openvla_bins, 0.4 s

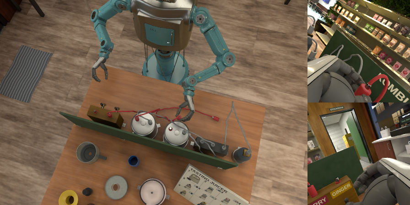R -328 -153 1568, 34 94 8, -91 35 -23, 31, tips 15 24 124, 21 70 125, 4 70 126. L 149 85 1412, -70 71 1, -69 -68 26, 17, tips 17 -31 124, 22 -63 125, 4 -63 124. Base. Camera 2409, -5 -32 -94

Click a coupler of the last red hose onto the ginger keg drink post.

128 128 128 128 128 128 82 128 128 128 128 128 128 128 128 128 105 151 122 122 133 126 6 128 128 128 128 128 128 128 128 128 128 128 128
